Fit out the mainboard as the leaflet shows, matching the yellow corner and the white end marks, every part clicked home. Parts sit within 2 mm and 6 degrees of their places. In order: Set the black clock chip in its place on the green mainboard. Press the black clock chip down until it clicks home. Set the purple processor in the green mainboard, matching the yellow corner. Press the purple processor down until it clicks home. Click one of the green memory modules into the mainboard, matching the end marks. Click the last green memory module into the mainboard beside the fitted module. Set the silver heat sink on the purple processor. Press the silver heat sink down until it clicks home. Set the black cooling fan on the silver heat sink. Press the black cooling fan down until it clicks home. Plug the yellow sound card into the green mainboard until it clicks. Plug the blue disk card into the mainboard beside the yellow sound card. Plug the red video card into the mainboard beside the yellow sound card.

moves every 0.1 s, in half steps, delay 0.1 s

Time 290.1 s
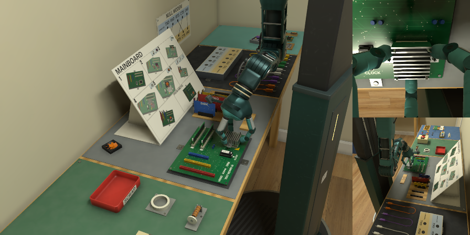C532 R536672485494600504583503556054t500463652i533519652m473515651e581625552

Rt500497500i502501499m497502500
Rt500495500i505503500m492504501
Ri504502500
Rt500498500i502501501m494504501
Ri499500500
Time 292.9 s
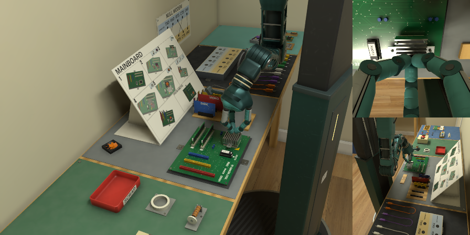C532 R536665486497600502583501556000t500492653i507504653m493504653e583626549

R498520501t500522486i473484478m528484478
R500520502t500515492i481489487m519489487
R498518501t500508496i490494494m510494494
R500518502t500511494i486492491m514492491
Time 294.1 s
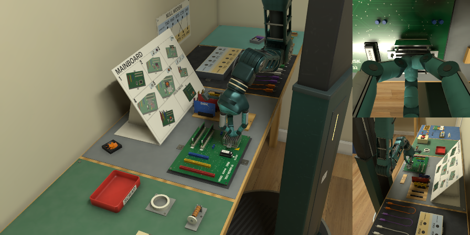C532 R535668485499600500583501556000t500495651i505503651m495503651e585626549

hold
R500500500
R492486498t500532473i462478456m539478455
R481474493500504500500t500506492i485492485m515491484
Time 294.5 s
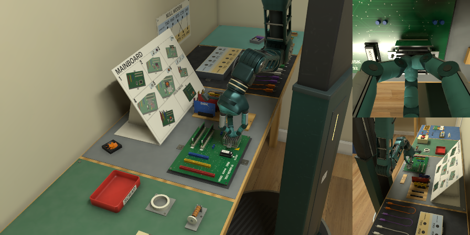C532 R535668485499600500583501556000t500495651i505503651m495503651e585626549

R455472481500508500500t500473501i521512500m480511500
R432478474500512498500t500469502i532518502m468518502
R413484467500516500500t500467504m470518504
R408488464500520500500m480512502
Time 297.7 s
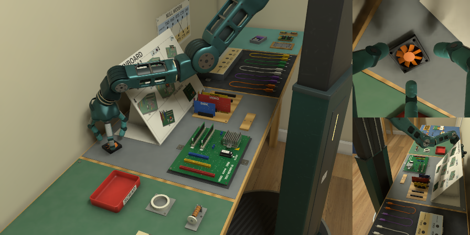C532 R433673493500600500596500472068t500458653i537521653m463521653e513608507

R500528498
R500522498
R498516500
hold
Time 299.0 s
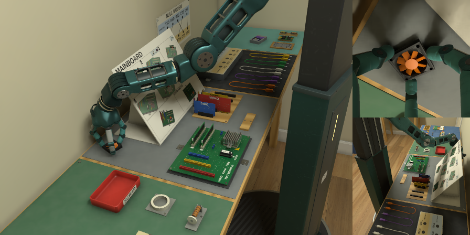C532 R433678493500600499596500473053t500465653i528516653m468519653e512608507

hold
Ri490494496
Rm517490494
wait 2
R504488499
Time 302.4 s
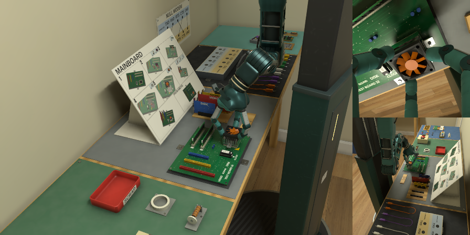C532 R535666486499600497600502507051t500466652i527515651m469518652e578627547

R500510500i491496497m516487494
R500510500i491496498m516487494
R500508500i491496498m516487494
Ri491496498m516487494
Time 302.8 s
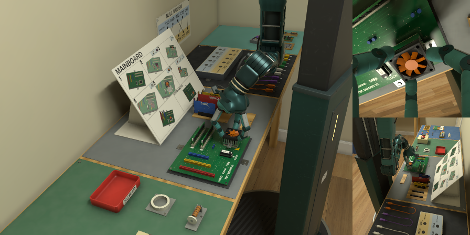C532 R535668486498600497600502507051t500466652i527516651m469518652e579627548

Ri491496498m516487494
Ri491496498m516487494
Rt500510497i493497498m512490496
Rt500503499i498499499m504497499
Rt500499500i501500500m499500500
Rt500499500i501501500
Rt500499500i502501500m499501500
Rt500498500i502501500m498501500
Rt500495500i506503500m496502500
Rt500494500i506504501m496502500
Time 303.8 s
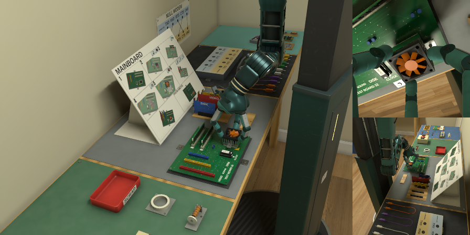C532 R535668486498600497600502507057t500463652i529517651m466520652e579627548

Rt500497500m498501500
Ri503502501
Rm501500500
hold
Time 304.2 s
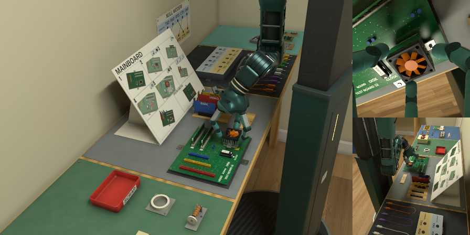C532 R535668486498600497600502507066t500459652i535520653m464521652e579627548

R500496500
R500486500
R500478500
R500474500
R500476500
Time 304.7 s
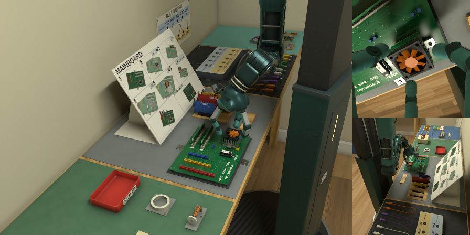C532 R535666486498600497600502507066t500459652i535520653m464521652e578627547

R500484500
hold
hold
hold
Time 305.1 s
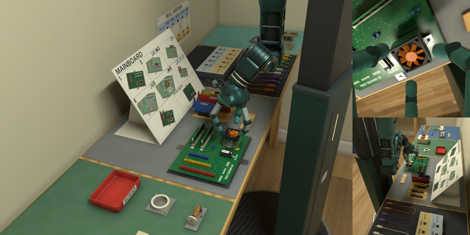C532 R535662486498600497600502507066t500459652i535520653m464521652e578628546

Rt500520500i484491500m516491501
Rt500519504i488493504m512493504
Rt500519502i488493503m512493503
Rt500519499i486492500m514492500
Ri483490497m517490497
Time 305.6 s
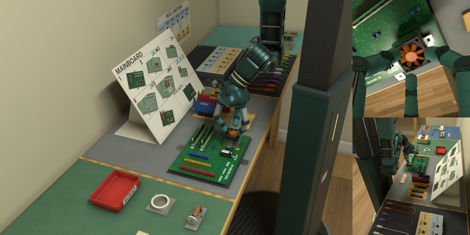C532 R535662486498600497600502507037t500477655i524514656m475514656e578628546

Rm515491497
hold
hold
hold
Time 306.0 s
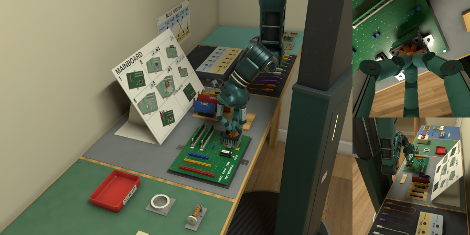C532 R535662486498600497600502507002t500491653i508505653m492505653e578628546

R500504500504498499500t500503500i497498500m503498500
R499508498507498497500t500505498i493496496m507496496
R499510498505500497500t500518489i476486482m523486482
R499512498t500515492i481489487m519489487
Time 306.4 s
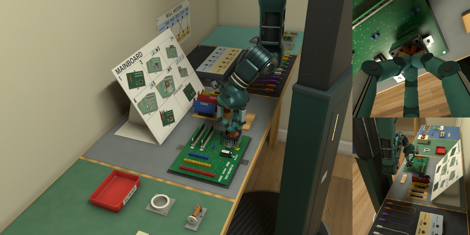C532 R535664486500600500600500508000t500493652i506504652m494504652e577628544

R500514500t500507497i490494495m510494495
R502518500t500503499i495497498m505497498
R502518500t500510495i486492492m514492492
R500524500t500526482i468482472m532482472
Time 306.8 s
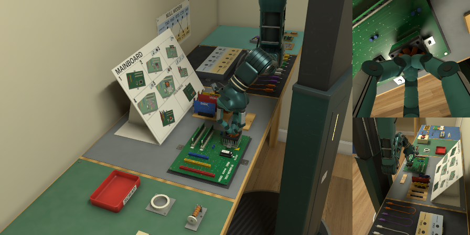C532 R535665486499600500600501507000t500493652i506503652m494503652e577628545

R500528500t500538467i457475447m543475447
R500532500t500539464i456474443m544474443
Rt500538465i456475444
R500528500t500538466m543475445
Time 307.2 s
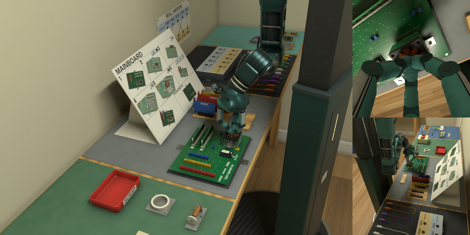C532 R535666486499600499600501507000t500495651i505503651m495503651e578628545

R500518500i457475445
R500506500
R502504500
hold
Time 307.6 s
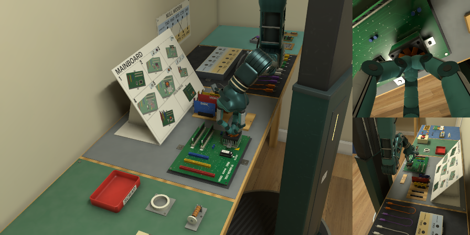C532 R535666486500600500600500507000t500495651i505503651m495503651e577628545

hold
R501502502t500537467i457475446m543475446
R499496504t500526478i466480464m534480464
R487482513500506500500t500502495i492495491m508495491
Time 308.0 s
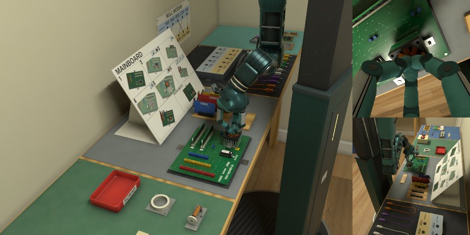C532 R535666486500600500600500507000t500495651i505503651m495503651e577628545

R471468528500512500500t500483501i514508500m486508500
R444468555500526500500t500482502i516509501m484509501
R422476578500538500500
R417480598500550500500
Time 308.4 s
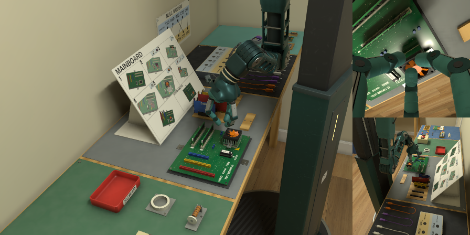C532 R527660494500600500600500494022t500479652i516509651m484509651e581628542

R425480608502554500500
R439480617501558502500
R450480624501560502500
R467480630502560500500
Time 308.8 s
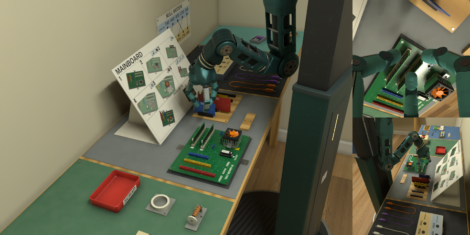C532 R512656520500600499588499452032t500476652i521512652m479512652e583630528

R479480631504558501500
R494480630504554501500
R502482622502546500500
R508486598502532500500
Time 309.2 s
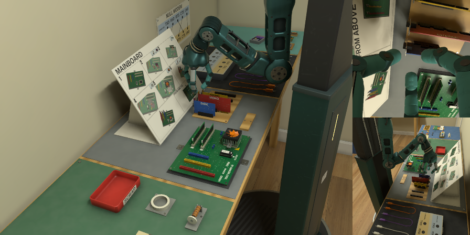C532 R510652543500600499567500425032t500476652i521512652m479512652e577631523

R509492568502520499500
R506496534502510499500
hold
R500500502
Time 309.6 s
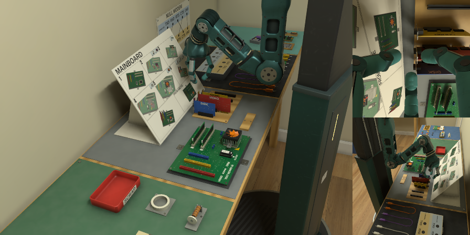C532 R512650555500600500556500417032t500475652i521512652m479512652e572631523

hold
B499500500
B494500500
B483500500
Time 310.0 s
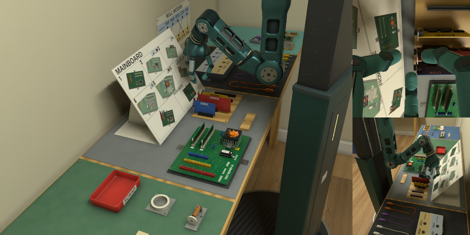C532 R512650555500600500556500417032t500475652i521512652m479512652e572631523

B469500503
B456499508
R508496492501500502500 B446499510
B439499508
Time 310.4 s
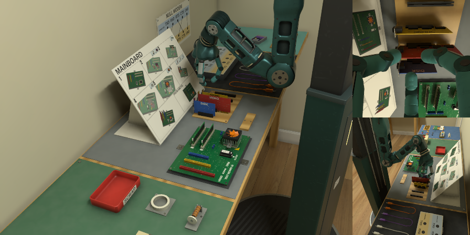C532 R522651547500600500555500417032t500475652i521512652m479512652e580631516

B435498507
B433498506
B433498504
B436498502
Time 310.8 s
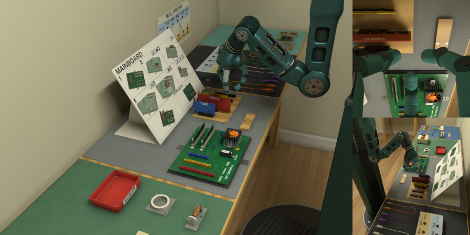C532 R542650528500600500556500417032t500475652i521512652m479512652e600631498

B442498502
B451498500
B461498498
B474498497
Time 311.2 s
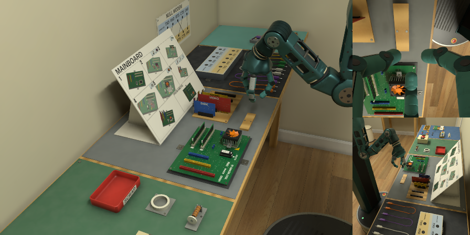C532 R560650512499600501557501418032t500476652i521512652m479512652e619631482

R495502505 B487498497
hold
hold
hold
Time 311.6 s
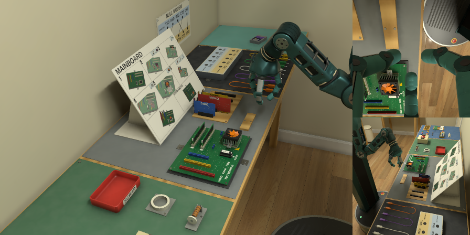C532 R563650509499600500556501417032t500476652i521512652m479512652e624631477

hold
hold
hold
hold
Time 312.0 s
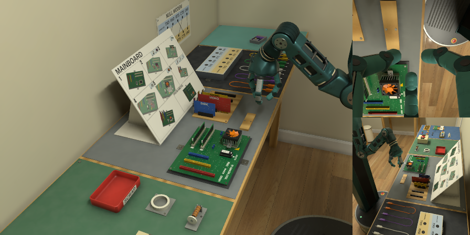C532 R563650510500600500556500417032t500476652i521512652m479512652e624631477

hold
R482504524 B500500500
R461510550
R438514578
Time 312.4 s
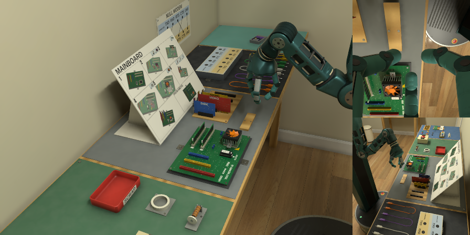C532 R560651514500600500556500417032t500476652i521512652m479512652e620631479

R424518595
R417520606
R417520608
R420520604
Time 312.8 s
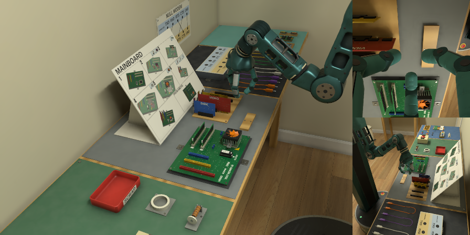C532 R546655532500600500556499417032t500476652i521512652m479512652e607630486

R426520596
R449528568
R470534538
R489526514
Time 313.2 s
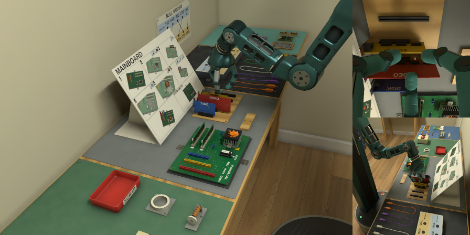C532 R533661550500600499556499417032t500475652i521512652m479512652e593624498

hold
hold
R500500498500500500500
R498502500t500502500i499499500m501499500
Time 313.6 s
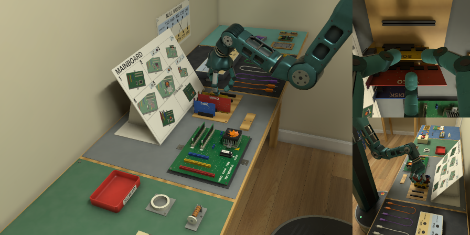C532 R532662550500600500556500417032t500475652i521512652m479512652e593624498

R498508500t500504500i497498500m503498500
R498516500t500504500
R498522500t500504500i497498500m503498500
R498522500t500504500i497498500m503498500
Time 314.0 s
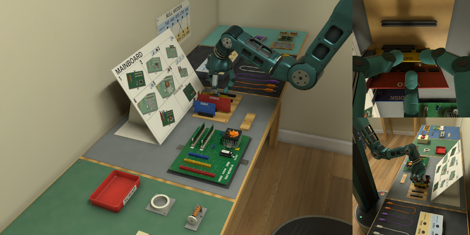C532 R532664550500600500556500417026t500479652i519511652m481511652e593624498

R500518500t500504500i497498500m503498500
R500514500t500504500i497498500m503498500
R500508500t500504500i497498500m503498500
Rt500504500i497498500m503498500
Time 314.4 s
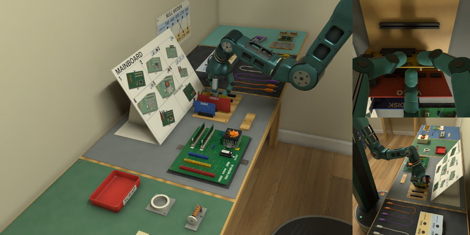C532 R532668550500600500556500417017t500484652i515509652m485508652e594625498

Rt500504500i496498500
Rt500504500i496498500m503498500
Rt500504500i496498500m503498500
Rt500504500i496498500
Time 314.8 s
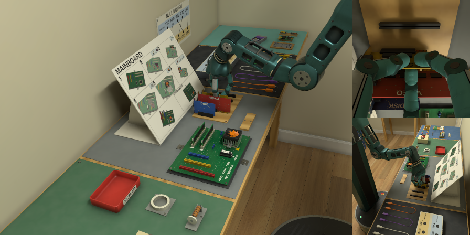C532 R532668550500600500556500417009t500489652i511507652m488507652e594625498

Rt500505500i496498500m503498500
Rt500499500i496498500m503498500
Rt500499500i496498500m499500500
Ri495497500
R500498500t500518490i481489486m520489486
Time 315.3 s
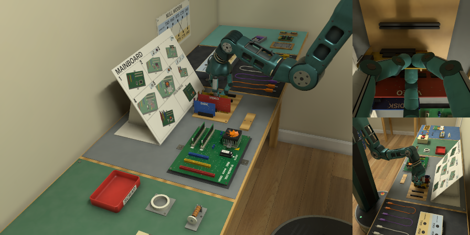C532 R532668550500600500556500417004t500490653i508505653m490506653e594625498

R500490500t500530480i467481468m534480470
R498478500t500527482i469482470m532481473
R498462500t500529478i467481465m535480467
R499446498t500529478i466480465
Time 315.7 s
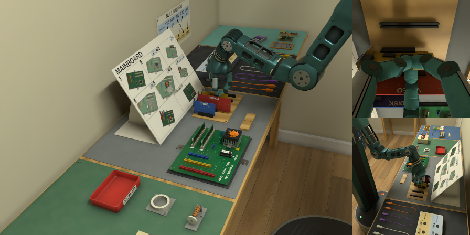C532 R532666550500600500556500417000t500494651i505503652m492505651e593624498

R496420489t500530477i465480463m535480465
R494402474t500533473i462478457m539478459
R483410441t500536469i460477450m541476453
R477432408t500538467i459476446m542476449
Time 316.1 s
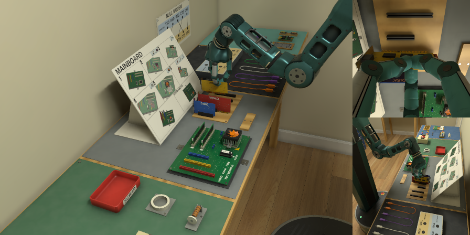C532 R531651548500600500556500417000t500494651i505503651m492504651e590623500

R470462384
R468484375
R466498373
R466502375
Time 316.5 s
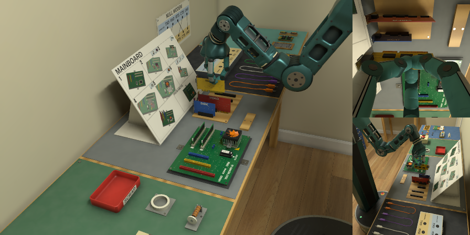C532 R525641526500600500556501417000t500495651i505503651m493504651e585622492

R466502375
R468504375
R468514375
R467526377
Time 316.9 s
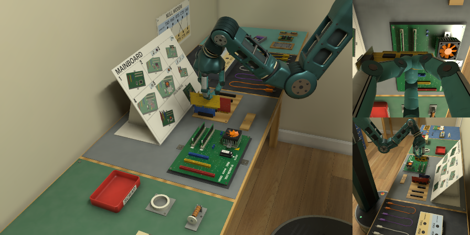C532 R517642497500600500556500417000t500495651i505503651m493504651e581622479

R468540382
R471552386498500500500
R472558393
R476560404
